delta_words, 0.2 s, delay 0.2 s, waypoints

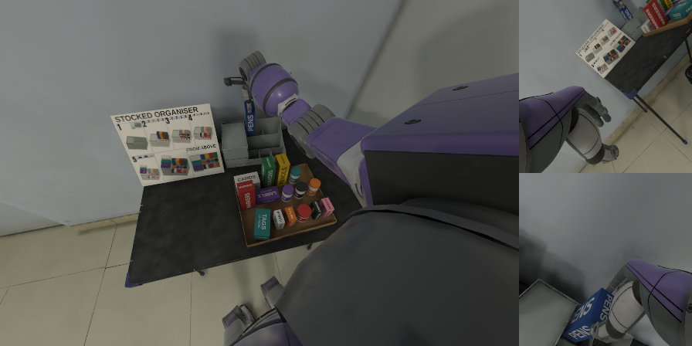R -45 438 657, 2 100 1, -13 -1 99, 34, tips 15 12 125, 15 78 125, 6 45 63, -10 43 56. L -466 535 -200, -18 96 20, 2 21 -98, 40, tips 15 -19 124, 24 -74 125, 6 -75 125, -10 -40 66. Base. Head -35 55. Camera 1416, 0 82 57, 100 0 0

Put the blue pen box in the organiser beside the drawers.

R down 7 tipaway 0 close 15t500509499i502491499m500500500r500500500 L near 1 tipaway 0 close 1t500500500i499499500m500499500r500500500 B499500500
